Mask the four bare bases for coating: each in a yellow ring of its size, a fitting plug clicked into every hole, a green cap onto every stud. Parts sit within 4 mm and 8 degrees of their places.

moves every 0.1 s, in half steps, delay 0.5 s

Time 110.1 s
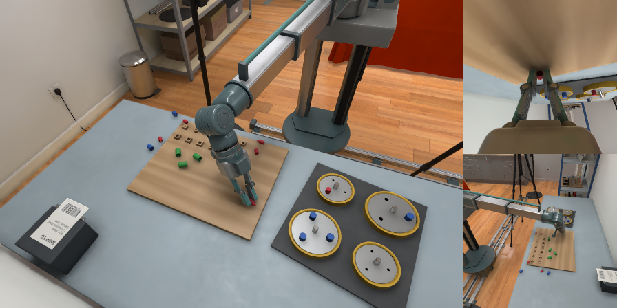C548 R501650343531587461578500562012e498600386

R585484429536450552500
R588492430533448555500
R588494432527448557500
R588496432523448558500
R589496434518448559500
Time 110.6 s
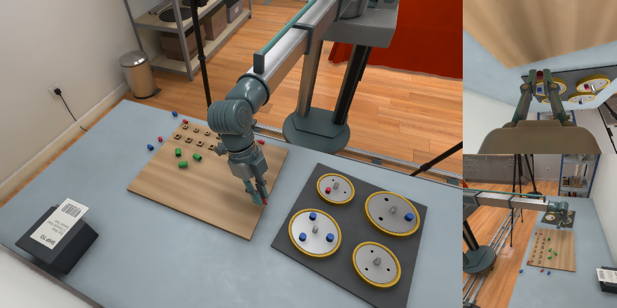C548 R509641336523595479566501575012e509587370

R590496436512448561500
R590498438508448562500
R588500438502450564500
R586500439498450563500
R585502442491450561500
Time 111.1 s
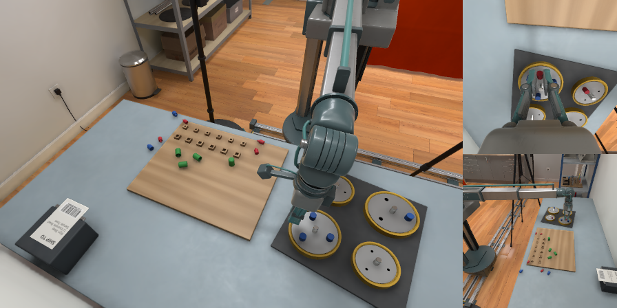C548 R529638321484599505531500595012e546583342

R580506445488450558500
R571512452486456550500
R557518460487464541500
R538524474491476526500
R517528489496486514500
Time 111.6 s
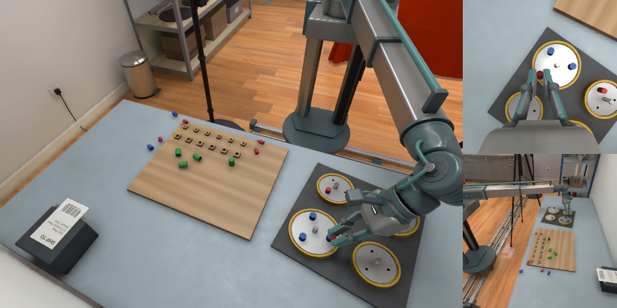C548 R549638307440580494491500600012e587593335

R507520496
hold
R500504500
hold
hold
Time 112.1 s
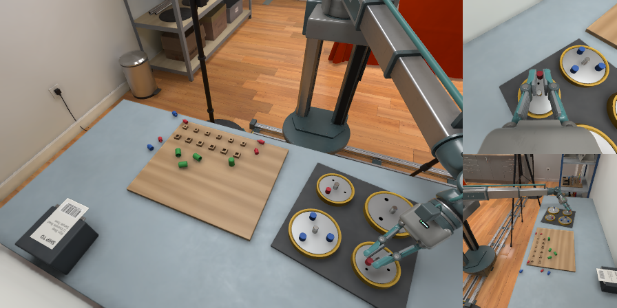C548 R564641297421552467461500592012e609609341

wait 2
R501506502
R501512502
R501514502
R500510500
R500510500
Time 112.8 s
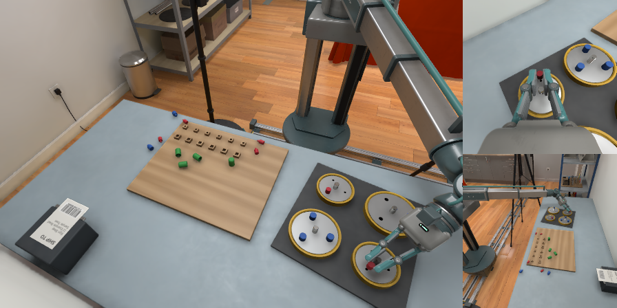C548 R564644296421550464459500591012e610613341

R500510500
R500518500499500498500
R501526498501500496500
R501534498
R499540496504502493500
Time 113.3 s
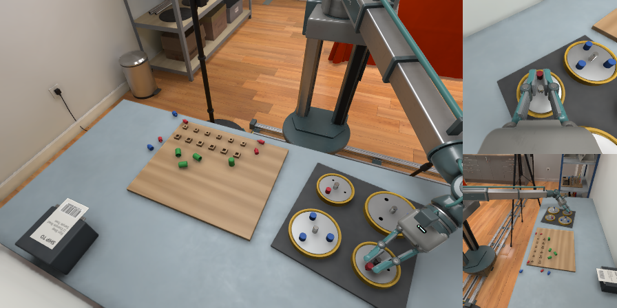C548 R564646296421550464459500591012e610615342

R499540496
hold
hold
R499516498501500498500
R500504500500500500510
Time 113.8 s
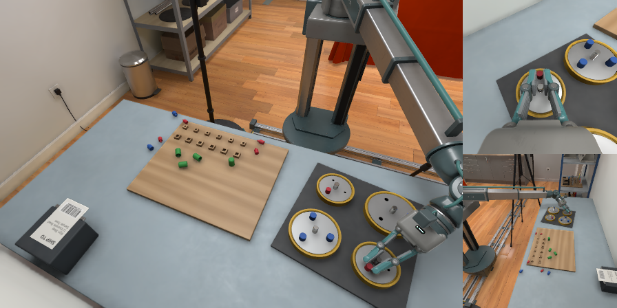C548 R565647297421549464458500591012e610616342

R500500500500500500505
hold
hold
hold
hold
hold
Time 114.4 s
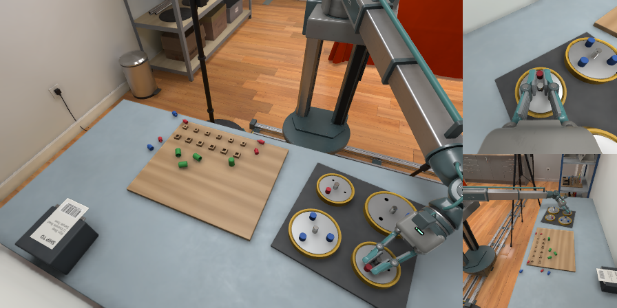C548 R565648296421550464459500591012e610617342

hold
R500486500
R498470501
R495452510500504500500
R488444524500508500505
R473456558499518502500
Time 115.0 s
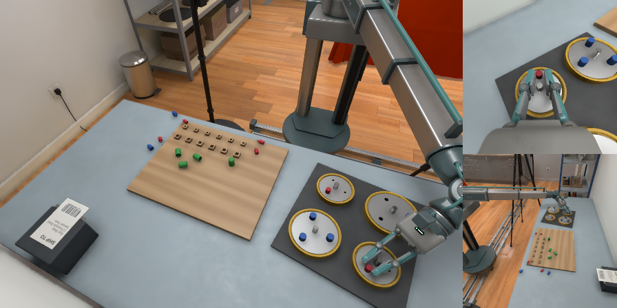C548 R565648296421550464459500591017e610617342

R458472592497526505500
R447488616498532507500
R443496623498536507500
R441502624500536506500
R441504624500538506500
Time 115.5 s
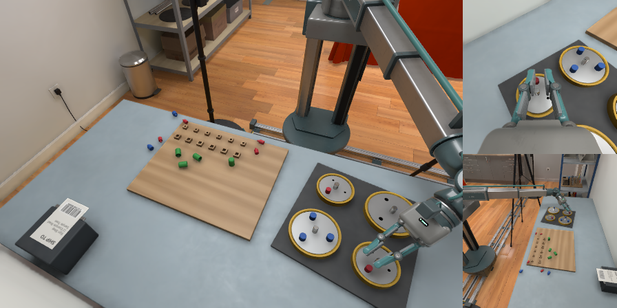C548 R563640299420550467461500592017e610611342

R441506624500538506500
R441506624500538506500
R441506624500536506500
R441506624502536506500
R441506624502536508500
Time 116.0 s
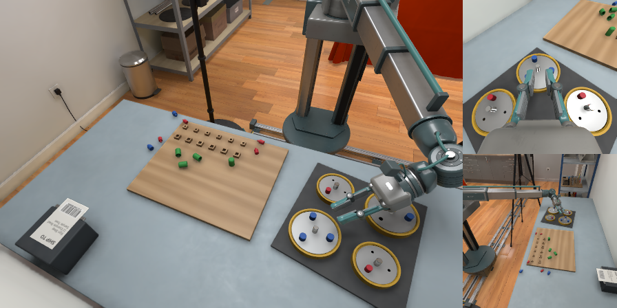C548 R551638325412546487486500599022e604609355

R440504622502538508500
R440504622502538506500
R440506622502536506500
R441510619504536505500
R444516613504534505500
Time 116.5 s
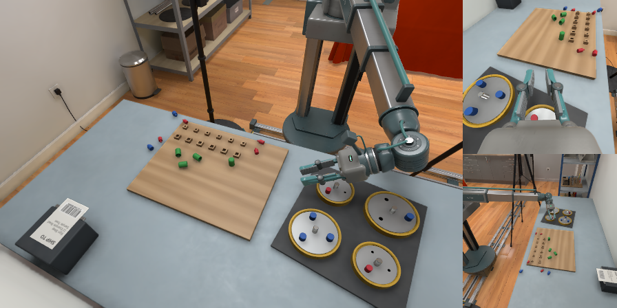C548 R538639353410542512514500599022e594612369

R452520598504530505500
R463526578501524504500
R475528551
R487530527501508502500
R495520510
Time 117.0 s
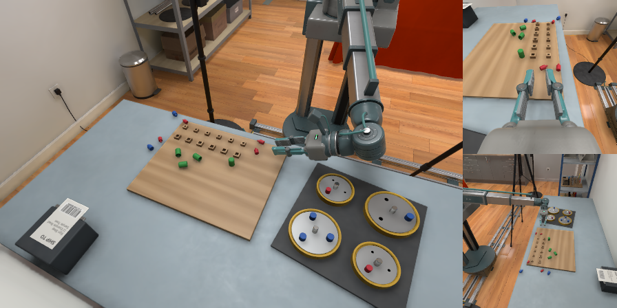C548 R524641380415537538541500591022e580616381

R499510502
hold
hold
hold
R500508500
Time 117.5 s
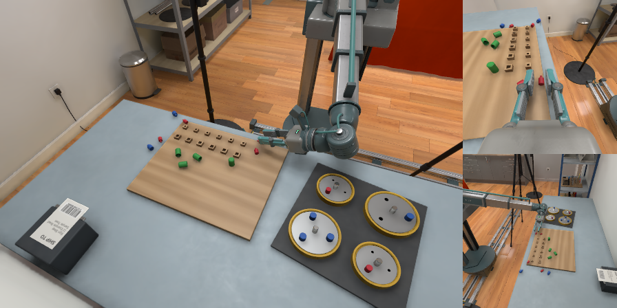C548 R517646393420534549553501585022e570622389

R499516502
R499520502
R501518502
R500514500
R500510500
hold
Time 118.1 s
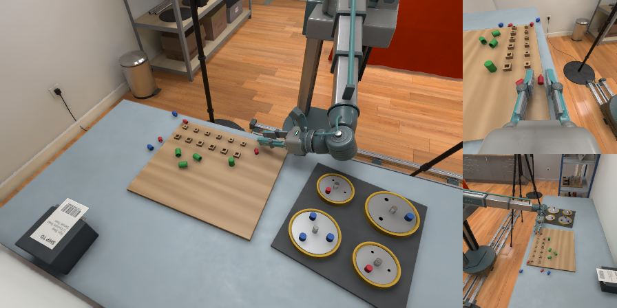C548 R517648394420534550553501585022e570624389

R500502500
hold
hold
R500500500500500500478
hold
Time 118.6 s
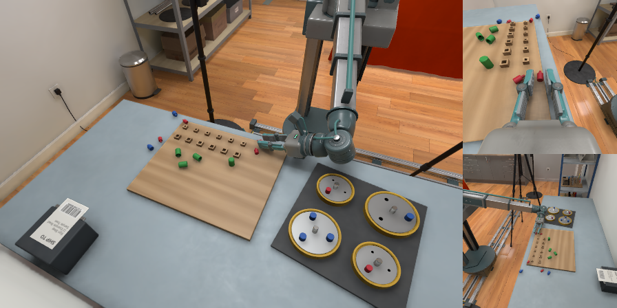C548 R517651394420534550553501585022e569627389

hold
hold
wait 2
R500492500
R500480500
R507466489498502494500
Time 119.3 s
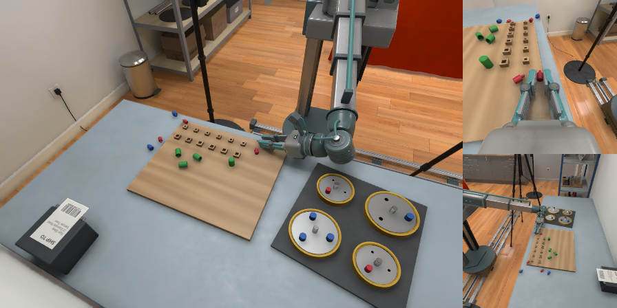C548 R517651394420534550553501585012e569627389

R517460472494504487500
R532460445486508479500
R543466419479512473500
R554474401475518466500
R559482391470526463500
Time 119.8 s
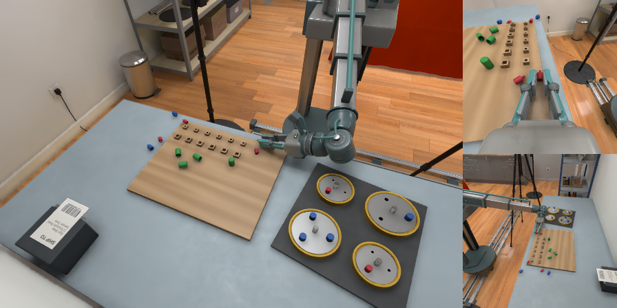C548 R517650394420534550553501585011e569626389

R560488386468534462500
R560490386464540463500
R560492386462546463500
R559490389459554468500
R556492394459558473500
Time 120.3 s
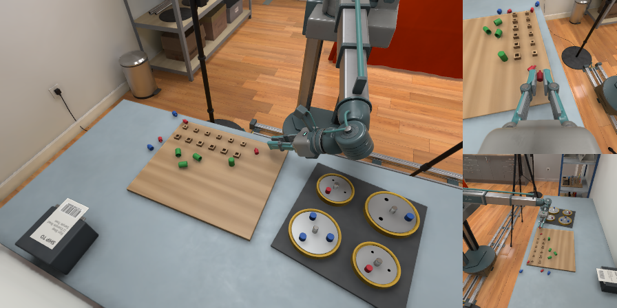C548 R524642381431552550559501581011e570610377

R554494401458562477500
R554496407459562481500
R551496412461564487500
R548496415460566491500
R545496420462568497500
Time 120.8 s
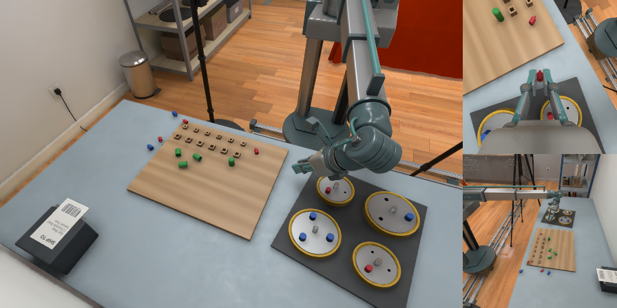C548 R538640356465581548581501558011e564594353

R544498424463570501500
R546498428464570504500
R544498431464570506500
R545496433467568510500
R541498434470570513500
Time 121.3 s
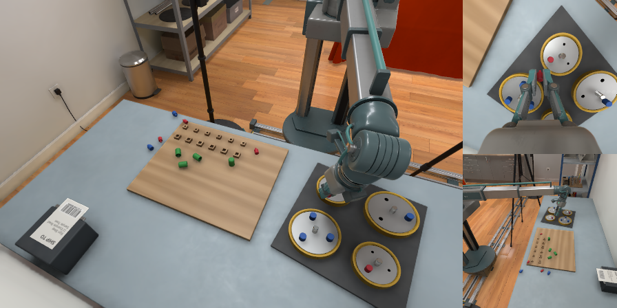C548 R550638334495596529599500514011e559584342

R541498436473570516500
R541500436476570518500
R542500438479570521500
R540504438482570522500
R539506441484570523500
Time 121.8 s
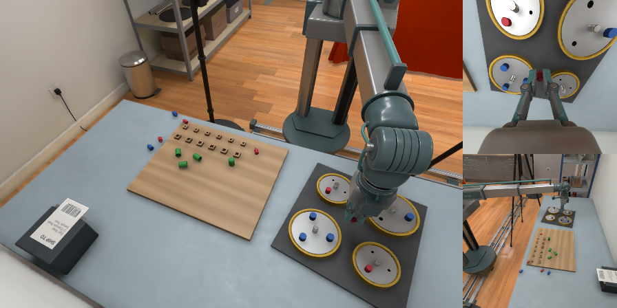C548 R560637318500600502592500461011e566582341

R535512448487562520500
R529518456491554517500
R520524469495538512500
R510530485498520507500
R505524494
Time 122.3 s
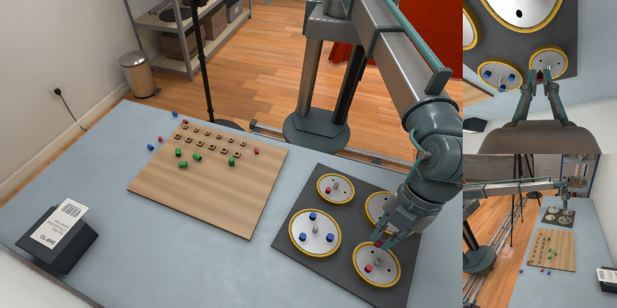C548 R569637304483598488559501419011e583583335

R500514500
hold
hold
hold
R500508500
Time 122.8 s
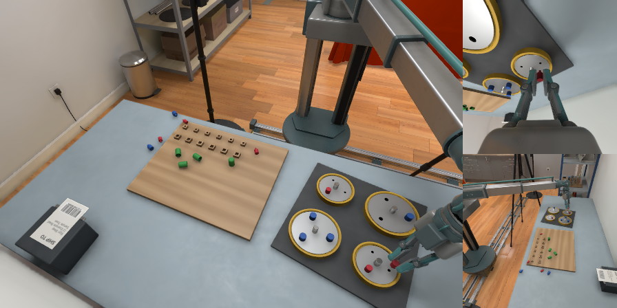C548 R575641295467594491525500403011e596588325

R500512500
R500514500
R500512500
R500512500
R500512500
R500518500
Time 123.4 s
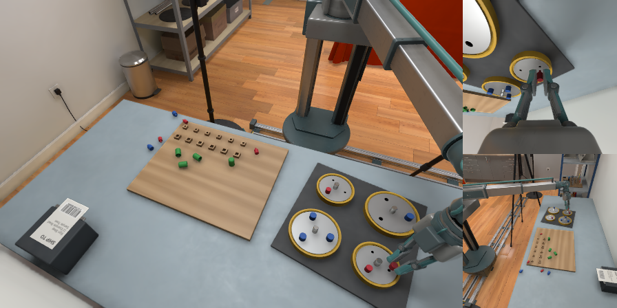C548 R575643295467594491525500403011e596590325

R502528499
R499536498501502498500
R499542498
R499540498
hold
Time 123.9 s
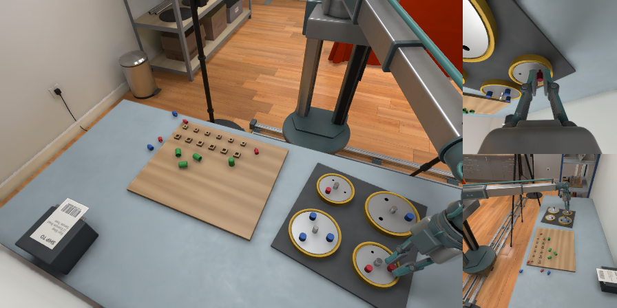C548 R575646295467594491525500403011e596593325

R499532498
hold
hold
R499518498
R500504500502500499510
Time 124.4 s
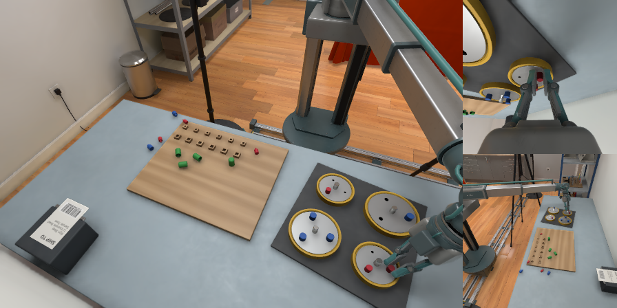C548 R575648295467594491524499403011e597595324

R500502500502500499505
hold
hold
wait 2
R500488500
R499474502
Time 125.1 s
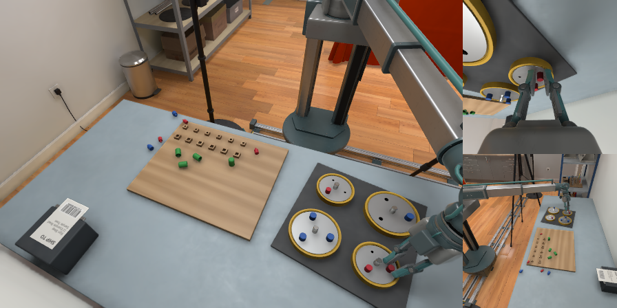C548 R575648295467594491524499403016e597594325

R488458516500508500500
R473456535499520498505
R452468564501536498500
R434480588501550498500
R425490606501558498500
R420496609499562496500
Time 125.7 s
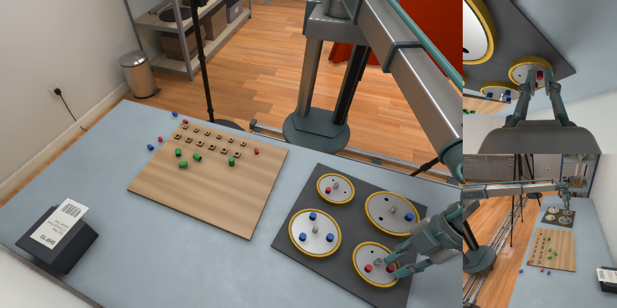C548 R575646295467594491524500403017e597592325

R420502611499562496500
R418502610499562498500
R420502609501562498500
R420502609499562496500
R420502609499562496500
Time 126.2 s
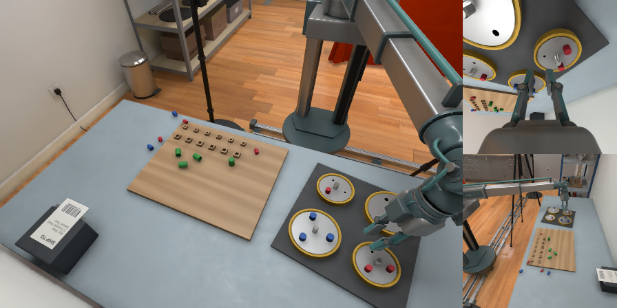C548 R564639310467594501496500400022e587586334

R420502609499562498500
R420502609499562498500
R420502609499560498500
R420502609498560499500
R422504609498560499500
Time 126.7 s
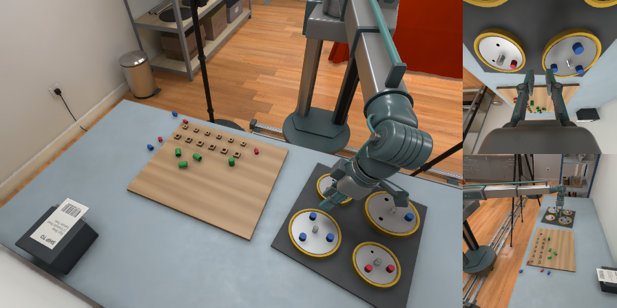C548 R546639334474595515450500413022e567586350

R423508606498558499500
R426512601498556499500
R436518588499548498500
R448524570500540500500
R466528546500526500500
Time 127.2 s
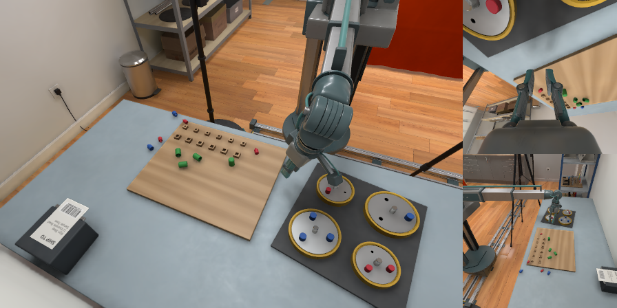C548 R528640359485596523416500446022e546586369

R482528524
R495520510500504500500
R499510502
hold
hold
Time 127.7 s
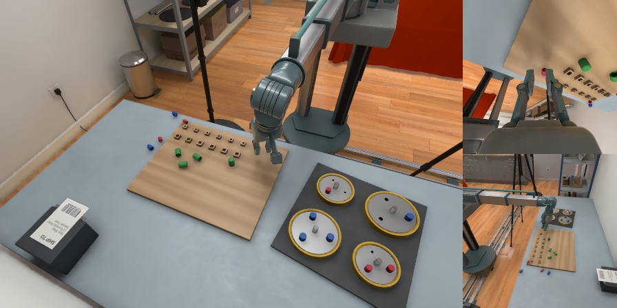C548 R513643380496597526401500484022e527589387

hold
R499508498
R499516498
R499522498
R499520498
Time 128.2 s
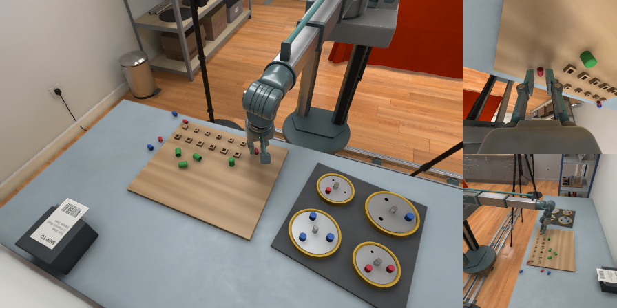C548 R510647383498597526401500490022e524592390

R499514498
R500508500
R500504500
hold
hold
R500502500500500500478
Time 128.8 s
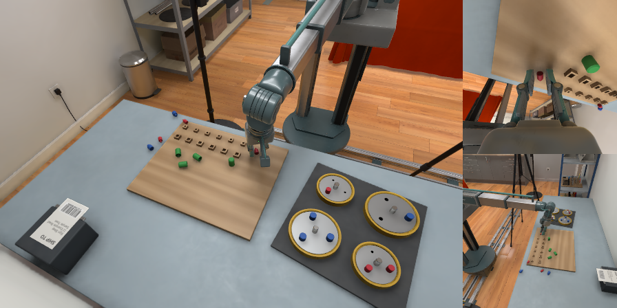C548 R510650383498597526401500490022e524595390

hold
hold
hold
hold
hold
R502494499
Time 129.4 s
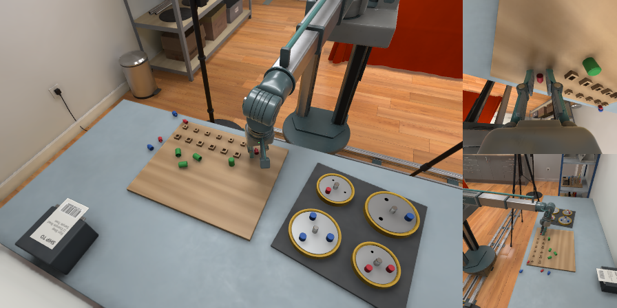C548 R510651383497597526401500490021e524596390

R502480499
R513468494489500499500
R529462485472502498500
R551466475453502495500
R569470467436502494500
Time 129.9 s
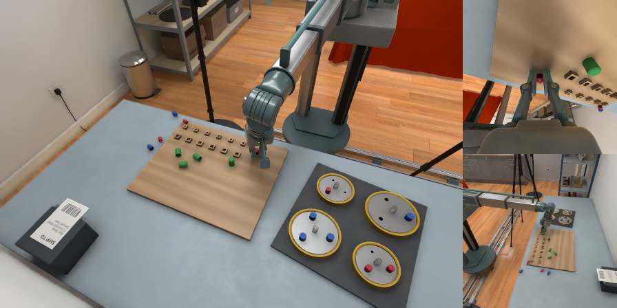C548 R510651383497597526401500490012e524596390

R582476459425500493500
R588480457421500492500
R591484454419502493500
R591488454417502493500
R591488454417502493500
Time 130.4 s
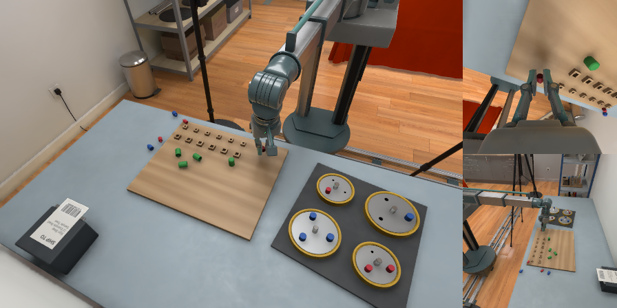C548 R516645380500600507400500490012e527589395

R589488455417502493500
R584492454419502493500
R581494457423502494500
R574500459429502494500
R563506465438502495500
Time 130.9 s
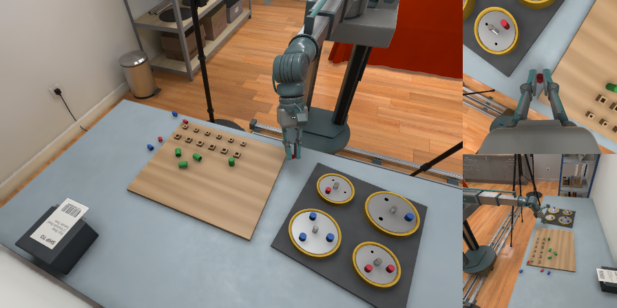C548 R536641370505586449400500491012e543590418

R550516473451502498500
R528524483470502498500
R514526492485502498500
R503518497
hold
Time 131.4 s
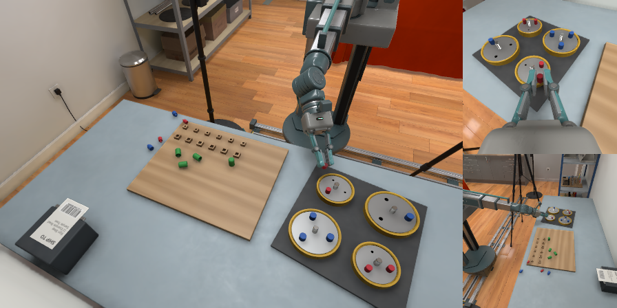C548 R555639360508543410400500492012e559609433

hold
hold
R499504498
R499510498
R499512498
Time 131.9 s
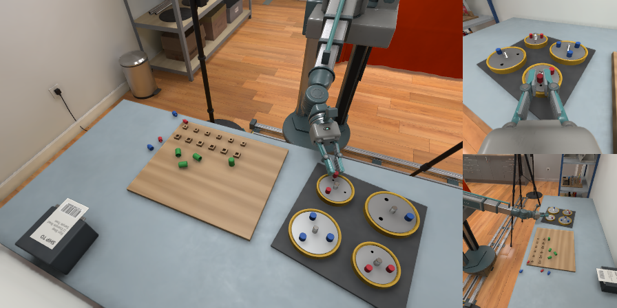C548 R560644357507526404400500493012e566623434

R500510500
R500510500
R500512500
R499518498502498501500
R499526498504498501500
R499534496506500500500
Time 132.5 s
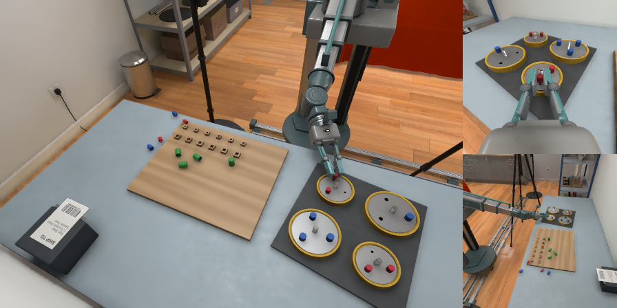C548 R560645357507526404400500493012e565624434

R498540494
R498538494509500502500
hold
hold
hold
